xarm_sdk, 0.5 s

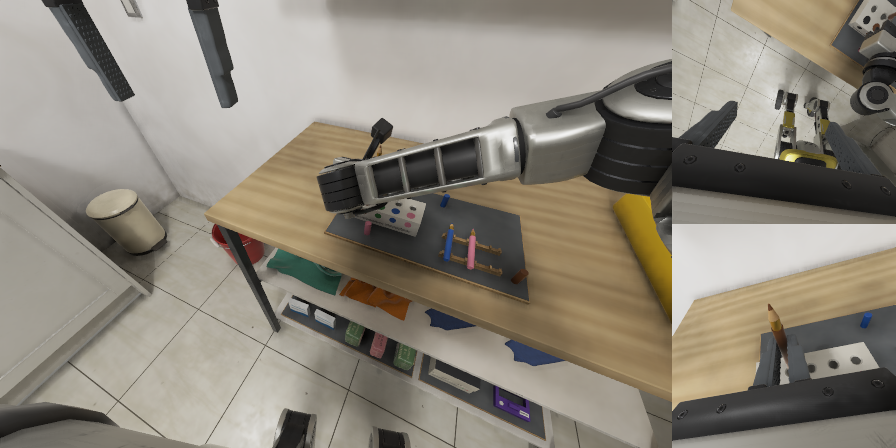R 561 -5 127, 87 -24 -43, -26 -96 0, 10. L 355 220 339, 0 0 -100, 0 -100 0, 110. Base. Camera 119 13 420, 68 11 -73, 16 -99 0
right.set_servo_cartesian([561.2, -4.6, 126.6, -179.6, -64.7, -15.7])
right.set_gripper_position(80)
left.set_servo_cartesian([354.5, 220.5, 338.7, 179.9, -0.1, 0.1])
left.set_gripper_position(850)
base.move(0.0, 0.0, 0.0)

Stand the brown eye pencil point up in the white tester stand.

right.set_servo_cartesian([563.0, 0.5, 119.2, -180.2, -67.7, -15.2])
right.set_gripper_position(0)
left.set_servo_cartesian([354.6, 220.0, 338.7, 179.9, -0.1, 0.1])
base.move(-0.1, -0.1, 0.0)
